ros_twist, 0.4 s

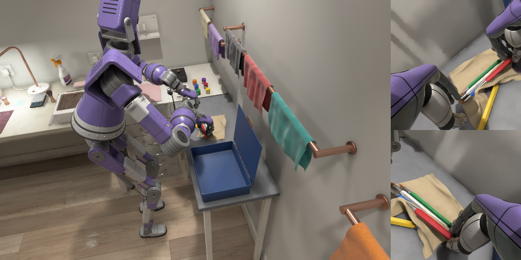R 406 -18 764, 0 0 -100, 98 18 0, 8, tips 15 34 125, 22 57 126, 4 56 125, -13 52 122. L 358 150 809, 0 0 -100, -99 10 0, 26, tips 15 -26 124, 21 -67 125, 4 -67 125, -13 -68 122. Base. Camera 232 -1137 1757, 8 75 -65, 99 -16 -6

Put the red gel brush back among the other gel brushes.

right_twist: {linear: {x: 0.007, y: 0.025, z: -0.012}, angular: {x: 0.00, y: 0.00, z: 0.00}}
right_gripper: {position: 0.000}
right_thumb: {thumb_x: 0.000, thumb_y: 0.000, thumb_z: 0.000}
right_index: {index_x: 0.000, index_y: 0.000, index_z: 0.000}
right_middle: {middle_x: 0.000, middle_y: 0.000, middle_z: 0.000}
right_ring: {ring_x: 0.000, ring_y: 0.000, ring_z: 0.000}
left_twist: {linear: {x: 0.000, y: 0.000, z: 0.000}, angular: {x: 0.00, y: 0.00, z: 0.00}}
left_gripper: {position: 0.026}
left_thumb: {thumb_x: 0.000, thumb_y: 0.000, thumb_z: 0.000}
left_index: {index_x: 0.000, index_y: 0.000, index_z: 0.000}
left_middle: {middle_x: 0.000, middle_y: 0.000, middle_z: 0.000}
left_ring: {ring_x: 0.000, ring_y: 0.000, ring_z: 0.000}
cmd_vel: {linear: {x: 0.000, y: 0.000}, angular: {z: 0.000}}
